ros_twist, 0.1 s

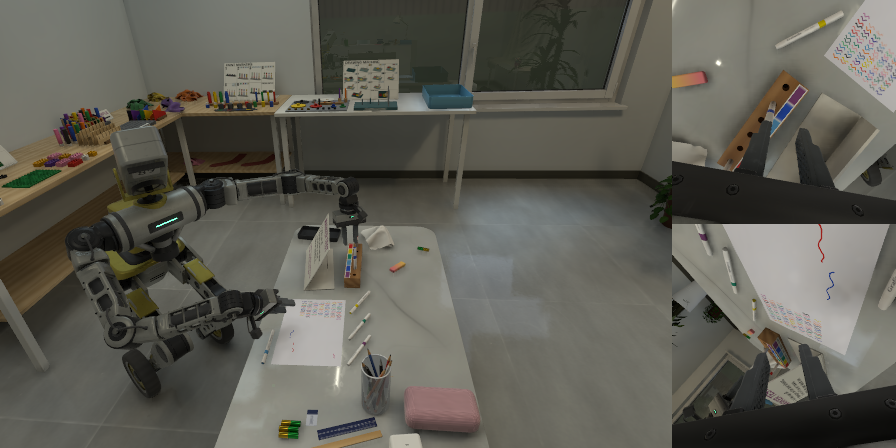R 506 124 111, 13 82 -56, -61 -38 -69, 33. L 496 466 179, 4 -3 -100, -53 -85 0, 28. Base. Camera 1241 -480 919, -57 66 -49, 77 63 -4

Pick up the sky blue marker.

right_twist: {linear: {x: -0.006, y: -0.012, z: -0.009}, angular: {x: -0.69, y: -1.19, z: 1.05}}
right_gripper: {position: 0.033}
left_twist: {linear: {x: -0.018, y: -0.149, z: 0.098}, angular: {x: -0.22, y: -0.43, z: -0.55}}
left_gripper: {position: 0.028}
cmd_vel: {linear: {x: 0.000, y: 0.000}, angular: {z: 0.00}}
